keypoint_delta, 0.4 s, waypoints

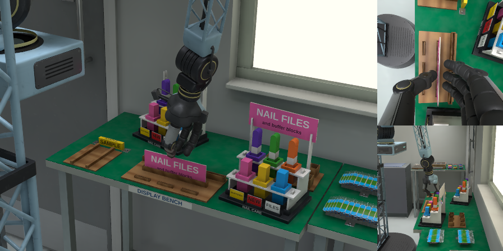R -19 722 1467, -18 96 20, 48 -9 88, 12, tips 0 -19 176, 30 17 178, 0 17 178, -30 17 178. Camera 1605, 1 41 91, 100 -2 0

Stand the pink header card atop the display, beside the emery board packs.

R500541500504499507496500493t500504500i500495500m500495500r500495500
